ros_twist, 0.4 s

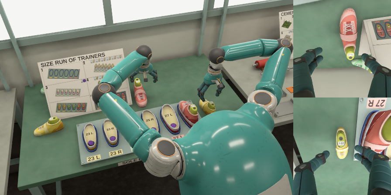R 362 -224 108, -1 0 -100, 21 98 0, 63, tips 0 -41 145, 12 39 147, -12 39 147. L 629 0 123, 33 -15 -93, 42 91 0, 99, tips 0 59 145, 12 -57 147, -12 -58 147. Base. Camera -353 534 1015, 65 -36 -67, -51 -86 -2

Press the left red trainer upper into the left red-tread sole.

right_twist: {linear: {x: 0.000, y: 0.000, z: 0.000}, angular: {x: 0.00, y: 0.00, z: 0.00}}
right_gripper: {position: 0.063}
right_thumb: {thumb_x: 0.000, thumb_y: 0.000, thumb_z: 0.000}
right_index: {index_x: 0.000, index_y: 0.000, index_z: 0.000}
right_middle: {middle_x: 0.000, middle_y: 0.000, middle_z: 0.000}
left_twist: {linear: {x: 0.034, y: 0.012, z: -0.004}, angular: {x: -0.02, y: -0.04, z: 0.36}}
left_gripper: {position: 0.099}
left_thumb: {thumb_x: 0.000, thumb_y: 0.000, thumb_z: 0.000}
left_index: {index_x: 0.000, index_y: 0.000, index_z: 0.000}
left_middle: {middle_x: 0.000, middle_y: 0.000, middle_z: 0.000}
cmd_vel: {linear: {x: 0.000, y: 0.000}, angular: {z: 0.000}}
